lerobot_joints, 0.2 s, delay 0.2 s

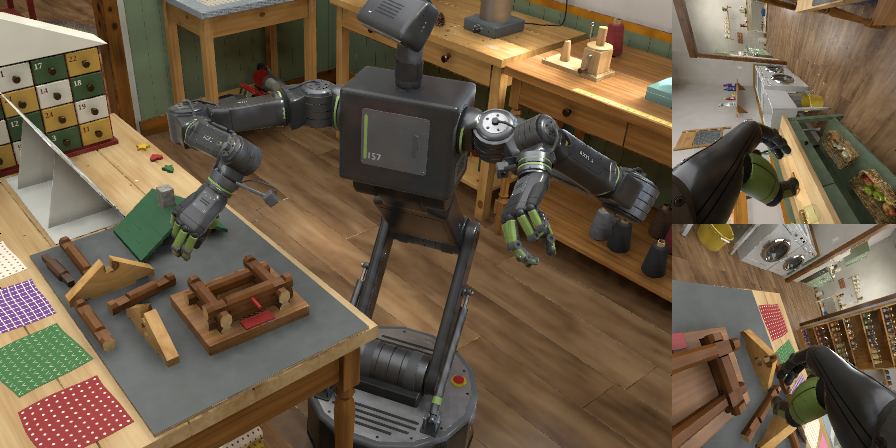R joints 89 49 -80 108 48 -99 50, 527 -284 183, -4 -41 -91, 99 -10 0, 24, tips 15 29 123, 23 69 125, 6 67 124, -10 40 65, -22 39 58. L joints 59 73 -23 128 58 -93 -9, 444 395 310, 35 61 -71, -86 50 0, 35, tips 15 -22 124, 24 -72 126, 6 -72 125, -10 -40 66, -21 -39 59. Torso joints 367. Base. Camera 1560 492 1049, -77 -34 -54, -40 92 0
{"right_j1.pos": 88.6, "right_j2.pos": 49.1, "right_j3.pos": -80.0, "right_j4.pos": 108.0, "right_j5.pos": 48.2, "right_j6.pos": -98.8, "right_j7.pos": 49.8, "right_grip.pos": 25, "right_thumb_x.pos": 15.5, "right_thumb_y.pos": 29.4, "right_thumb_z.pos": 123.3, "right_index_x.pos": 23.4, "right_index_y.pos": 68.7, "right_index_z.pos": 124.7, "right_middle_x.pos": 6.1, "right_middle_y.pos": 67.5, "right_middle_z.pos": 124.2, "right_ring_x.pos": -9.9, "right_ring_y.pos": 40.2, "right_ring_z.pos": 64.8, "right_little_x.pos": -21.5, "right_little_y.pos": 39.3, "right_little_z.pos": 58.3, "left_j1.pos": 59.3, "left_j2.pos": 73.4, "left_j3.pos": -23.2, "left_j4.pos": 127.5, "left_j5.pos": 57.8, "left_j6.pos": -93.3, "left_j7.pos": -9.0, "left_grip.pos": 37, "left_thumb_x.pos": 14.8, "left_thumb_y.pos": -21.9, "left_thumb_z.pos": 124.2, "left_index_x.pos": 23.5, "left_index_y.pos": -71.6, "left_index_z.pos": 125.5, "left_middle_x.pos": 6.4, "left_middle_y.pos": -72.4, "left_middle_z.pos": 125.0, "left_ring_x.pos": -10.0, "left_ring_y.pos": -40.2, "left_ring_z.pos": 66.1, "left_little_x.pos": -21.0, "left_little_y.pos": -39.2, "left_little_z.pos": 59.4, "t1.pos": 367.2, "forward.pos": 0.0, "left.pos": 0.0, "turn_left.pos": 0.0}

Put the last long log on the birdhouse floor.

{"right_j1.pos": 86.2, "right_j2.pos": 57.7, "right_j3.pos": -79.7, "right_j4.pos": 107.6, "right_j5.pos": 46.3, "right_j6.pos": -95.7, "right_j7.pos": 46.6, "right_grip.pos": 32, "right_thumb_x.pos": 15.5, "right_thumb_y.pos": 23.4, "right_thumb_z.pos": 124.3, "right_index_x.pos": 23.4, "right_index_y.pos": 69.7, "right_index_z.pos": 125.7, "right_middle_x.pos": 6.1, "right_middle_y.pos": 69.5, "right_middle_z.pos": 125.2, "right_ring_x.pos": -9.9, "right_ring_y.pos": 40.2, "right_ring_z.pos": 65.8, "right_little_x.pos": -21.5, "right_little_y.pos": 39.3, "right_little_z.pos": 59.3, "left_j1.pos": 59.3, "left_j2.pos": 73.3, "left_j3.pos": -23.3, "left_j4.pos": 127.5, "left_j5.pos": 57.8, "left_j6.pos": -93.4, "left_j7.pos": -9.0, "left_grip.pos": 36, "left_thumb_x.pos": 15.0, "left_thumb_y.pos": -21.5, "left_thumb_z.pos": 124.3, "left_index_x.pos": 23.5, "left_index_y.pos": -71.5, "left_index_z.pos": 125.5, "left_middle_x.pos": 6.9, "left_middle_y.pos": -73.0, "left_middle_z.pos": 125.1, "left_ring_x.pos": -10.0, "left_ring_y.pos": -40.2, "left_ring_z.pos": 66.2, "left_little_x.pos": -20.6, "left_little_y.pos": -39.0, "left_little_z.pos": 59.6, "t1.pos": 367.2, "forward.pos": 0.0, "left.pos": 0.0, "turn_left.pos": 0.0}
